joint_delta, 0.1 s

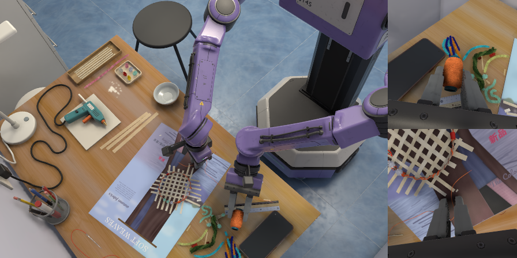R joints 85 -7 66 32 79 82 26, 647 -18 16, 10 -2 -99, -19 -98 0, 13. L joints 97 21 54 80 26 78 90, 682 198 61, 65 40 -64, 53 -85 0, 31. Torso joints 654. Camera 866 398 1103, -24 -41 -88, -73 67 -12

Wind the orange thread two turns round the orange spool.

R495497500492500497498487 L499499501497501499499469
